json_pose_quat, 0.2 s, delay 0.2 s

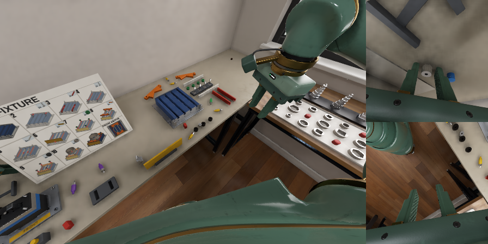R 308 -290 297, 0 0 -100, 100 -3 0, 34. L 456 622 15, 35 -23 -91, 52 85 -2, 30. Base. Camera 125 -19 553, 59 -15 -80, -25 -97 0
{"right": {"position": [0.308, -0.290, 0.297], "rotation": [0.003, 0.717, 0.697, -0.001], "gripper": 0.034}, "left": {"position": [0.456, 0.622, 0.015], "rotation": [0.205, 0.264, 0.940, -0.067], "gripper": 0.030}, "base": [0.000, 0.000, 0.000]}

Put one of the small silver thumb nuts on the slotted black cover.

{"left": {"position": [0.456, 0.622, 0.014], "rotation": [0.204, 0.264, 0.940, -0.067], "gripper": 0.000}, "base": [0.000, 0.000, -0.001]}
